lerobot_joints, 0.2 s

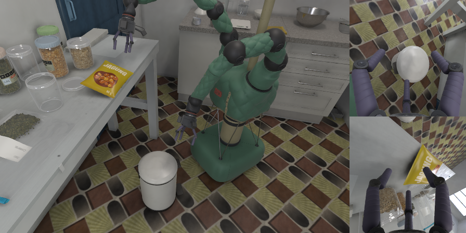R joints 7 27 9 63 6 56 -35, 706 -254 1006, 41 35 -84, -41 90 17, 76. L joints -9 42 52 78 -118 50 32, 563 131 590, 55 37 -75, 81 -3 58, 102. Torso joints 71. Camera 1047 806 1485, -41 -64 -65, -86 52 2
{"right_j1.pos": 6.8, "right_j2.pos": 27.4, "right_j3.pos": 9.3, "right_j4.pos": 63.2, "right_j5.pos": 6.2, "right_j6.pos": 56.2, "right_j7.pos": -35.2, "right_grip.pos": 75, "left_j1.pos": -8.7, "left_j2.pos": 41.6, "left_j3.pos": 51.5, "left_j4.pos": 77.8, "left_j5.pos": -117.8, "left_j6.pos": 50.4, "left_j7.pos": 31.5, "left_grip.pos": 100, "t1.pos": 71.5}

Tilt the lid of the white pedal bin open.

{"right_j1.pos": 11.0, "right_j2.pos": 24.7, "right_j3.pos": 12.9, "right_j4.pos": 67.0, "right_j5.pos": 24.2, "right_j6.pos": 47.5, "right_j7.pos": -53.2, "right_grip.pos": 75, "left_j1.pos": -7.7, "left_j2.pos": 55.3, "left_j3.pos": 53.8, "left_j4.pos": 68.3, "left_j5.pos": -127.2, "left_j6.pos": 59.5, "left_j7.pos": 30.1, "left_grip.pos": 100, "t1.pos": 71.5}
